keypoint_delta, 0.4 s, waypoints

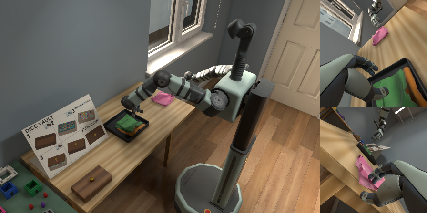R 199 1180 1669, -38 83 -41, -58 -56 -60, 29, tips 13 18 104, 20 60 105, 5 60 105, -8 34 55. L -74 1051 1255, 2 100 8, -26 9 -96, 40, tips 13 -13 104, 20 -66 105, 5 -66 105, -9 -33 55. Base. Camera 1194, 5 62 79, 100 -8 0

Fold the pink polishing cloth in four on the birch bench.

R492500492503502502498497497t500500500i500500500m500500501r500500500 L500500500499501496501500504t500500500i500500500m500501500r500500500
